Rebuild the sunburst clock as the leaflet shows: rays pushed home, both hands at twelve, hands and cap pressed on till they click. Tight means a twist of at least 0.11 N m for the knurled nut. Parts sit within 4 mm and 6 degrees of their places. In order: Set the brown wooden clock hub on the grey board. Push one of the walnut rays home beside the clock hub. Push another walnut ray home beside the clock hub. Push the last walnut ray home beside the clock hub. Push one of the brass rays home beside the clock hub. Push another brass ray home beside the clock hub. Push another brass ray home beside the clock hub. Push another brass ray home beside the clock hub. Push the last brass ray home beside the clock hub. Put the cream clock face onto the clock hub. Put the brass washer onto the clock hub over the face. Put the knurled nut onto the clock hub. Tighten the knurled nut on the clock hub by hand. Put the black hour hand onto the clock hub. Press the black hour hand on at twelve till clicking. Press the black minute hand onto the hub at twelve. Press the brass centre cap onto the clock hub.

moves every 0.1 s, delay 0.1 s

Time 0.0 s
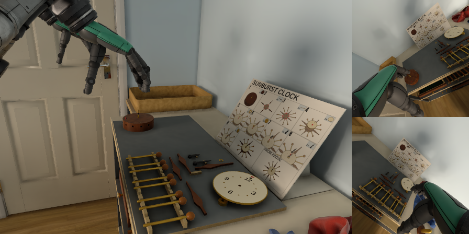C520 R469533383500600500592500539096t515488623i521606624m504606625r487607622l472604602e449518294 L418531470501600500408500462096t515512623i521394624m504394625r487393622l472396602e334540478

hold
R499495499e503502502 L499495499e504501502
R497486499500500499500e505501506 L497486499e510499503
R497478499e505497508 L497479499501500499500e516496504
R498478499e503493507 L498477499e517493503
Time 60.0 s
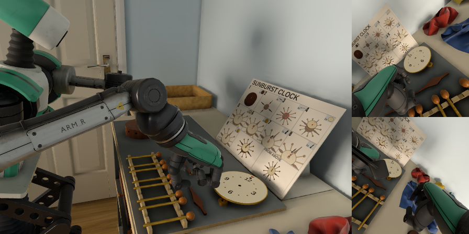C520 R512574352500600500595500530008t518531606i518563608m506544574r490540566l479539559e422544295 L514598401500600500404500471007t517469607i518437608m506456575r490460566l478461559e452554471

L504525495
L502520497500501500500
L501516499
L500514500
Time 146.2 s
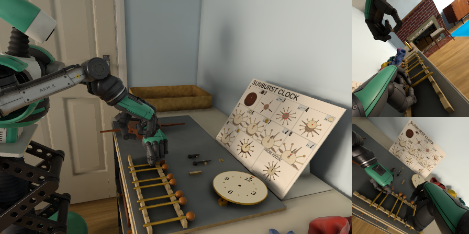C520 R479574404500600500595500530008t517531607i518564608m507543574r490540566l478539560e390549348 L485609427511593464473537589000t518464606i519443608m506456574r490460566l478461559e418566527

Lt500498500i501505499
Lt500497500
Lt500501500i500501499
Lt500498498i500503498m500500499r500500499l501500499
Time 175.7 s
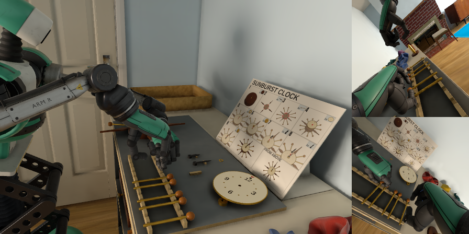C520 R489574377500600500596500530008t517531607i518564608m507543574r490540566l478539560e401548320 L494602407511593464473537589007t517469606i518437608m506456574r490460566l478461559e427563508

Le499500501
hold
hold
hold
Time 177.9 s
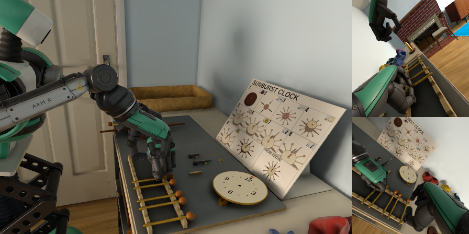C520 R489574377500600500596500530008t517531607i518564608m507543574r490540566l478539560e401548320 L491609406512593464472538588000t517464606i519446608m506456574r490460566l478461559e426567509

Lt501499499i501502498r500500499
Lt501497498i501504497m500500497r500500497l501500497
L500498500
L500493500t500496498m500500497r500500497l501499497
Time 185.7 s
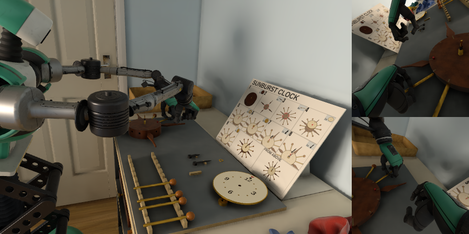C520 R509594491478597514554500584008t517531607i518564608m507543574r490540566l478539560e463552392 L497608530497600496424500565000t518464607i520447608m507455562r490457556l478458551e399554558

L497499497
L495499494
L493499492
L492500491
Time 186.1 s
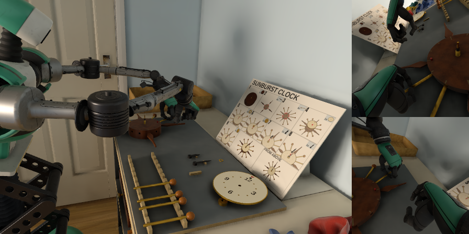C520 R509594491478597514554500584008t517531607i518564608m507543574r490540566l478539560e463552392 L495608528497600497424500565000t518464607i520447608m507455562r490457556l478458551e398553558

L492500491
L494499492
L496499494
hold
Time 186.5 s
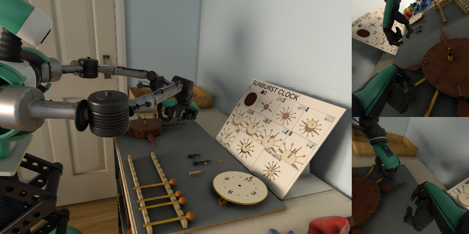C520 R509594491478597514554500584008t517531607i518564608m507543574r490540566l478539560e463552392 L493608525497600497424500565000t518464607i520447608m507455562r490457556l478458551e395553560

L498500499
hold
Lt501495497i500504498
hold
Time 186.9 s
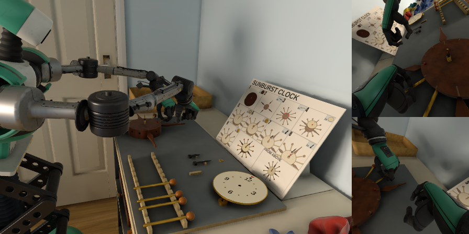C520 R509594491478597514554500584008t517531607i518564608m507543574r490540566l478539560e463552392 L492608525497600497424500565000t518464607i520447608m507455562r490457556l478458551e395553560

hold
L502500502
L505500506
L507499508
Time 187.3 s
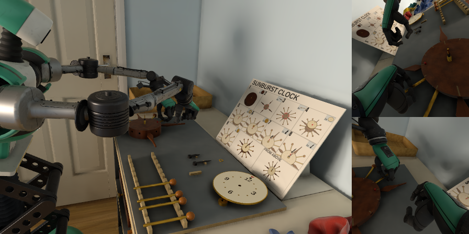C520 R509594491478597514554500584008t517531607i518564608m507543574r490540566l478539560e463552392 L493608526497600497424500565000t518464607i520447608m507455562r490457556l478458551e396553560

L507499509
L507500508
L507500509
L506500508
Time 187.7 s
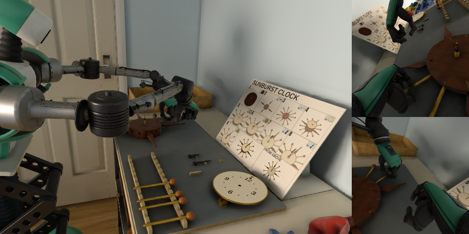C520 R509594491478597514554500584008t517531607i518564608m507543574r490540566l478539560e463552392 L496608529497600497424500565000t518464607i520447608m507455562r490457556l478458551e398554558

L505499507
L503499504
hold
hold
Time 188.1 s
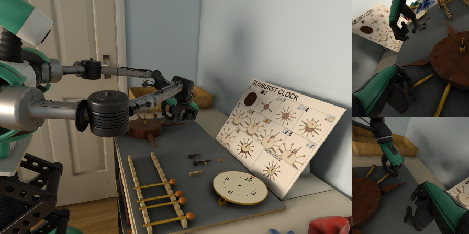C520 R509594491478597514554500584008t517531607i518564608m507543574r490540566l478539560e463552392 L498608531497600497424500565000t518464607i520447608m507455562r490457556l478458551e399554557

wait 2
L500499500498500501500
L501499500497501503500
L501500500496502504500
L500499499496502503500
L498499498e502497499
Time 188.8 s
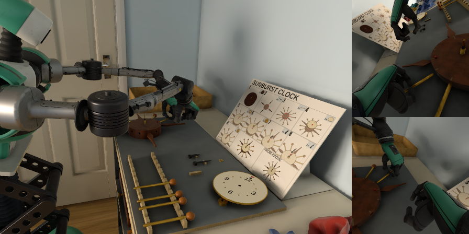C520 R509594491478597514554500584008t517531607i518564608m507543574r490540566l478539560e463552392 L498608531494600493425500566000t518464607i520447608m507455562r490457556l478458551e401555556

L496499496
hold
hold
hold
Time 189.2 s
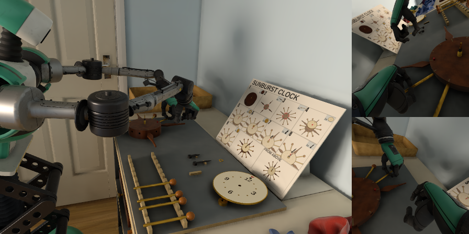C520 R509594491478597514554500584008t517531607i518564608m507543574r490540566l478539560e463552392 L497608530492599492426500567000t518464607i520447608m507455562r490457556l478458551e401554556

hold
hold
L499500499500501501500
L499500499499501501500
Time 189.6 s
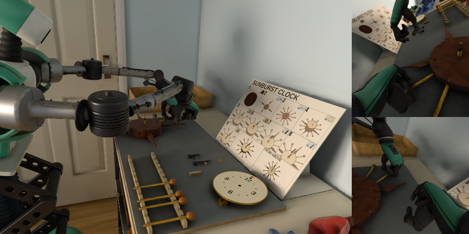C520 R509594491478597514554500584008t517531607i518564608m507543574r490540566l478539560e463552392 L497608530492599492426500567000t518464607i520447608m507455562r490457556l478458551e401554556

L498500497499501501500
L497500496
L496500495
L496499496
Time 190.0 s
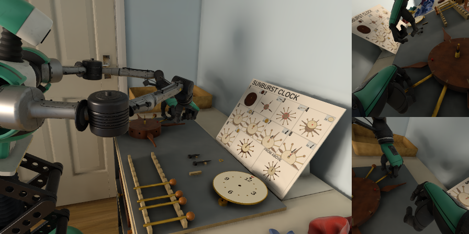C520 R509594491478597514554500584008t517531607i518564608m507543574r490540566l478539560e463552392 L496608529491599491426499568000t518464607i520447608m507455562r490457556l478458551e401554556

hold
hold
hold
L501499502
L502499504
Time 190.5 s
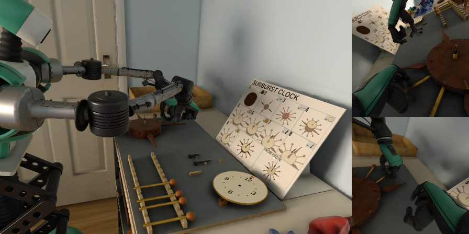C520 R509594491478597514554500584008t517531607i518564608m507543574r490540566l478539560e463552392 L495608528491599491426499568000t518464607i520447608m507455562r490457556l478458551e400554556

L502499504
hold
hold
hold
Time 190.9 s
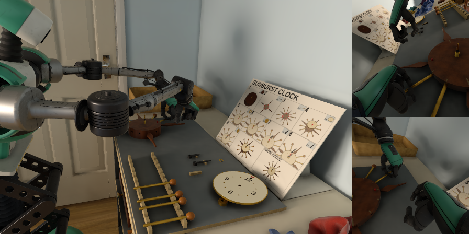C520 R509594491478597514554500584008t517531607i518564608m507543574r490540566l478539560e463552392 L496608529491599491426499568000t518464607i520447608m507455562r490457556l478458551e401554556

hold
L500499499500500499500
hold
L501499500
hold
L499500499
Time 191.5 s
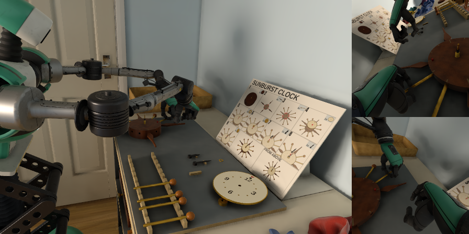C520 R509594491478597514554500584008t517531607i518564608m507543574r490540566l478539560e463552392 L496608529492599491426500568000t518464607i520447608m507455562r490457556l478458551e401554556

L497500497
hold
hold
hold
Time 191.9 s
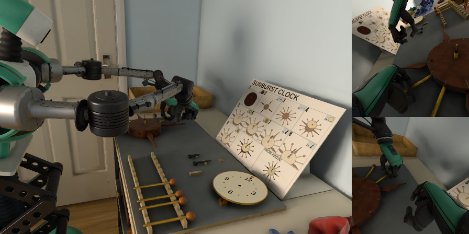C520 R509594491478597514554500584008t517531607i518564608m507543574r490540566l478539560e463552392 L496608529492599491426500568000t518464607i520447608m507455562r490457556l478458551e401554556

L496499496
L493499491
L492499490
L493500492
L495500496
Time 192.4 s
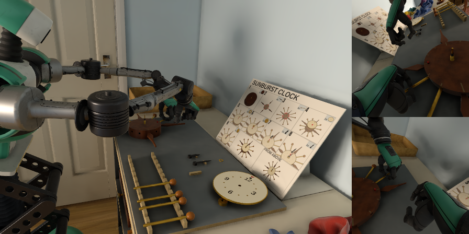C520 R509594491478597514554500584008t517531607i518564608m507543574r490540566l478539560e463552392 L493608526492599491426500568000t518464607i520447608m507455562r490457556l478458551e399554558

L498500498
hold
hold
Lt500498499i500502499
Lt501500500i500501500
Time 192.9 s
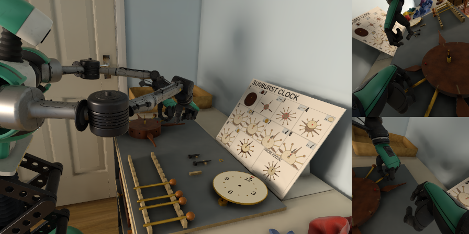C520 R509594491478597514554500584008t517531607i518564608m507543574r490540566l478539560e463552392 L492608525492599491426500568000t518464607i520447608m507455562r490457556l478458551e398554558

Lt500501500i500499500
Lt500502500i500498500
Lt500503500i500497500
Lt499506501i499492500m500501503r500502502l500501502
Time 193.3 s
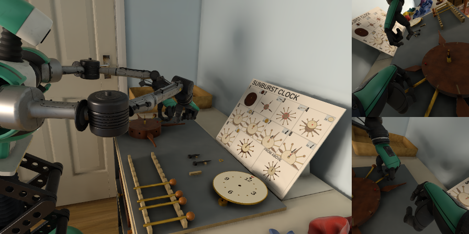C520 R509594491478597514554500584008t517531607i518564608m507543574r490540566l478539560e463552392 L492608525492599491426500568000t519465607i520446608m507455562r490457556l478458551e398554558

Lt499505500i498492500m500501506r500501504l500501503
Lt499502500m500500507r500502507l501503504
Lm500500506l501502505
Lm500500506r500500504l500500503
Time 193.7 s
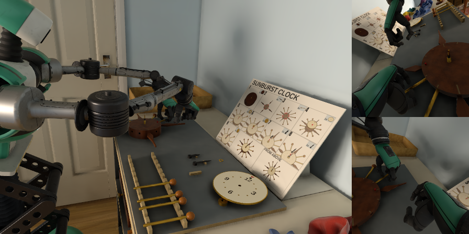C520 R509594491478597514554500584008t517531607i518564608m507543574r490540566l478539560e463552392 L492608525492599491426500568008t518470607i518438608m507456568r490458560l478460554e398554558

R500500495500499500500 L500495500r500500502l500500503
R500500486500497499500 L500487500r500500502l500500503
R500501471500494499500 L500475500l500500502
R499501457499491498500 L499466499r500500502l501500502e499485502
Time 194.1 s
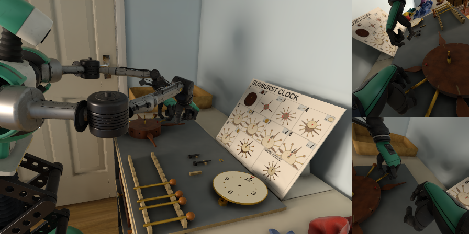C520 R509594488479597513553500585008t517531607i518564608m507543574r490540566l478539560e462552390 L492606525492599491426500568007t518469607i518437608m507456573r490459564l478461558e398554558

R499502445499489497500 L499457500m500500501r500501501e499481501
R500502438499488497500 L497451501r500501501e498480501
R500502435499487497500 L488452508501495499500e486480508
R499504435498486497500 L472462518502487499500
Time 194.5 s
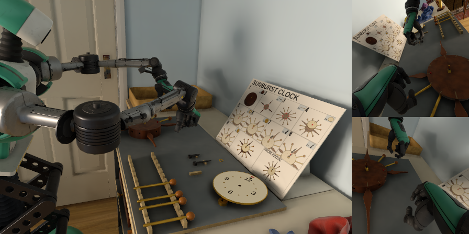C520 R509595468482598510540499591008t517531607i518564608m507543574r490540566l478539560e460554373 L492589525492599491426500568007t517469607i518437608m507456574r490460566l479461560e397547559

R499502436498486497500 L459474528502480499500
R499502436498486497500e484500465 L450486532502476499500
R499503435498486497500e483498467 L448494533502475499500
R500503434499486497500e482498470 L447496533502475500500
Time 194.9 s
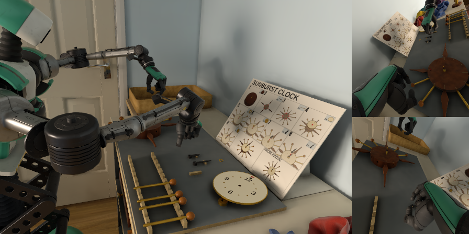C520 R508596442486599504522499597008t517531607i518564608m507543574r490540566l478539560e453555357 L478578535496600492412500548007t517469607i518437608m507456574r490460566l479461560e378542568

R500503433500486497500 L447496534502476500500
R500502433500486497500 L447496534503476500500
R500504434500486497500 L447496534503476501500
R500503435500486497500 L447495534503475501500
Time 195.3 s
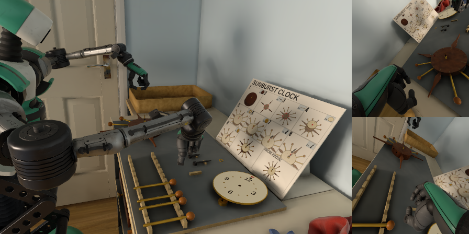C520 R508598411491600501501499600008t517531607i518564608m507543574r490540566l478539560e443555343 L454576551500600495401501510007t517469607i518437608m507456574r490460566l479461560e345545571

R500503434500486497500 L450496533503476501500
R500503434500486497500 L454497530503479501500
R500503436500487497500e490494490 L463498524502483502500e471510489
R500503442500488497500 L475498517501488502500
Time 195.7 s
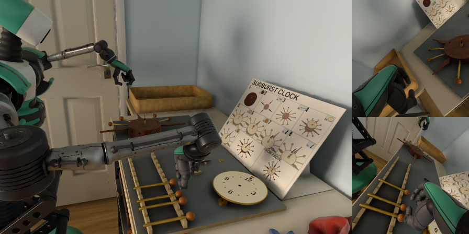C520 R507599385497600500482499598008t517531607i518564608m507543574r490540566l478539560e438554338 L435575565501600499402501479007t517469607i518437608m507456574r490460566l479461560e327549566

R500504454500491498500 L487499510501493501500
R500507471499494499500 L495499505
R500508486499497499500
R500504495
